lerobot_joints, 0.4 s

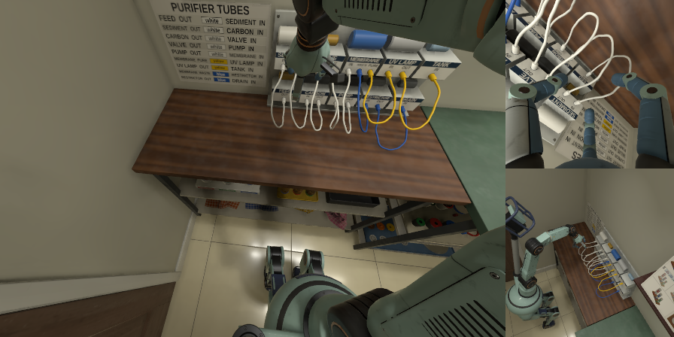R joints -22 4 90 -24 55 -74, 520 121 262, 45 -12 -89, -19 96 -22, 73, tips 0 -45 147, 38 22 147, -39 22 146. Torso joints 173. Base. Head 6 60. Camera 45 216 566, 49 5 -87, 10 -100 0
{"j1.pos": -21.6, "j2.pos": 3.5, "j3.pos": 90.4, "j4.pos": -23.9, "j5.pos": 55.0, "j6.pos": -73.6, "grip.pos": 52, "thumb_x.pos": 0.0, "thumb_y.pos": -44.6, "thumb_z.pos": 146.7, "index_x.pos": 38.4, "index_y.pos": 22.4, "index_z.pos": 146.8, "middle_x.pos": -38.9, "middle_y.pos": 22.2, "middle_z.pos": 146.4, "t1.pos": 172.9, "forward.pos": 0.0, "left.pos": 0.0, "turn_left.pos": 0.0, "pan.pos": 5.6, "tilt.pos": 60.3}

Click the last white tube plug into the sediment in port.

{"j1.pos": -6.3, "j2.pos": -9.8, "j3.pos": 104.9, "j4.pos": -10.4, "j5.pos": 48.8, "j6.pos": -87.5, "grip.pos": 52, "thumb_x.pos": 0.0, "thumb_y.pos": -44.0, "thumb_z.pos": 147.2, "index_x.pos": 37.9, "index_y.pos": 22.4, "index_z.pos": 146.5, "middle_x.pos": -39.1, "middle_y.pos": 22.1, "middle_z.pos": 146.4, "t1.pos": 172.9, "forward.pos": -0.1, "left.pos": 0.0, "turn_left.pos": 0.0, "pan.pos": 5.6, "tilt.pos": 60.2}
